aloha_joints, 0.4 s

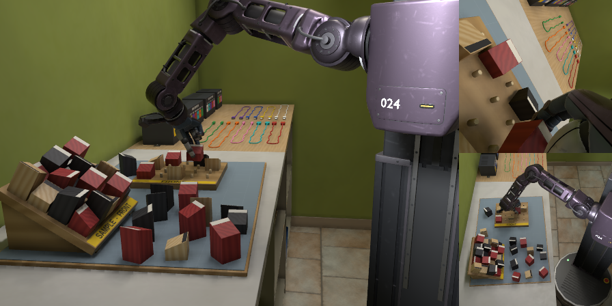R joints 10 110 -69 88 98 -73 121, 84 -591 92, -20 31 -93, -83 -56 0, 34, tips 13 16 104, 20 62 105, 5 62 105, -9 35 47, -18 35 43. Torso joints 667. Base. Camera 877 276 393, -71 -66 -25, -67 74 -2
[0.183, 1.923, -1.211, 1.542, 1.709, -1.281, 2.111, 0.42, 0.013, 0.016, 0.104, 0.020, 0.062, 0.105, 0.005, 0.062, 0.105, -0.009, 0.035, 0.047, -0.018, 0.035, 0.043, 0.667, 0.000, 0.000, 0.000]

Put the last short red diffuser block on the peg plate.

[0.000, 1.847, -1.102, 1.469, 1.725, -1.241, 2.109, 0.24, 0.015, 0.047, 0.093, 0.018, 0.046, 0.101, 0.004, 0.047, 0.100, -0.009, 0.036, 0.046, -0.018, 0.035, 0.043, 0.667, 0.000, 0.000, 0.000]
